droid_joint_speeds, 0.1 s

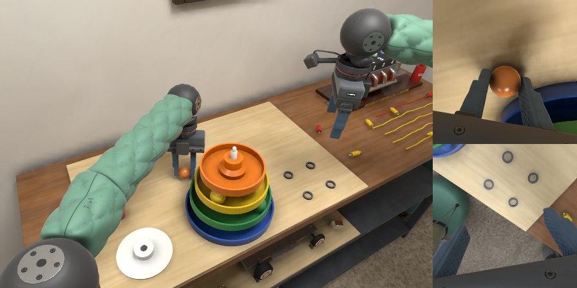R joints -9 101 28 128 110 -98 13, 515 -465 243, 0 0 -100, 50 -86 0, 90. L joints 93 -4 -96 65 99 -99 19, 802 -244 33, -15 19 -97, -76 -64 -1, 34. Torso joints 528. Camera 346 165 686, 48 -57 -67, -75 -66 3

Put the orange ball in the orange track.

[0.01, 0.00, 0.00, 0.01, 0.00, -0.01, 0.01, 0.18, 0.10, 0.07, 0.07, 0.15, -0.05, -0.04, -0.17, 0.72, -0.001]
